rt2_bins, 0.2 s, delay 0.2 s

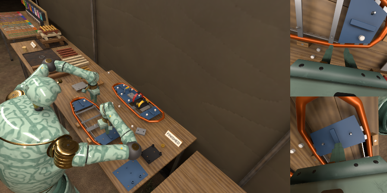R 428 -140 878, 0 0 -100, -96 27 0, 0. L 551 166 893, 0 0 -100, 8 100 0, 33. Base. Camera -77 -744 1829, 64 45 -62, 65 -75 12

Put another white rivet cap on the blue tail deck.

0 128 128 128 128 128 128 255 141 107 123 129 130 152 177 128 128 128
